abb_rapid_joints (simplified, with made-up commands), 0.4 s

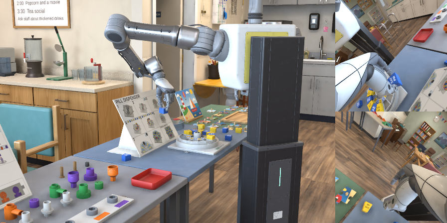R joints 80 51 -97 94 -81 100 14, 486 -238 203, 0 0 -100, -72 -69 0, 35, tips 13 15 134, 16 86 135, 7 47 80, -11 43 71. L joints 80 78 -111 114 -60 71 52, 351 310 214, 0 2 -100, 95 31 0, 15, tips 15 -28 134, 17 -70 135, 7 -48 69, -11 -46 61. Torso joints 822. Base. Camera -1527 1078 600, 90 -38 -20, -39 -92 0
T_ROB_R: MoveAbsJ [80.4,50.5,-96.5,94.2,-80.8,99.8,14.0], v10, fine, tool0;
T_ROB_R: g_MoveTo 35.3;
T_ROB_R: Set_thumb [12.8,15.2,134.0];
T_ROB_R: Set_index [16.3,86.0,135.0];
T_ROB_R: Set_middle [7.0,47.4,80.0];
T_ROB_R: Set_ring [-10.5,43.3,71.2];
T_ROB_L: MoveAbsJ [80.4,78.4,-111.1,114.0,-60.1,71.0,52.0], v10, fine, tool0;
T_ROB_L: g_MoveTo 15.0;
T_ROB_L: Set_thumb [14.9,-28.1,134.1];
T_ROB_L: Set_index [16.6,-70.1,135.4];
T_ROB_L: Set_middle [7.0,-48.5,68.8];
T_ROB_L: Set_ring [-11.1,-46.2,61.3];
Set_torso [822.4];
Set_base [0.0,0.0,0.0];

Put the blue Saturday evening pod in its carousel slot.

T_ROB_R: Set_thumb [13.0,14.9,134.0];
T_ROB_R: Set_index [16.4,86.2,135.0];
T_ROB_R: Set_ring [-10.5,43.6,70.5];
T_ROB_L: MoveAbsJ [69.1,67.6,-113.5,119.9,-67.1,38.9,82.3], v400, fine, tool0;
T_ROB_L: g_MoveTo 0.0;
T_ROB_L: Set_thumb [14.8,-35.3,132.1];
T_ROB_L: Set_index [17.1,-63.0,133.5];
T_ROB_L: Set_middle [7.0,-47.4,72.4];
T_ROB_L: Set_ring [-11.1,-45.0,63.9];
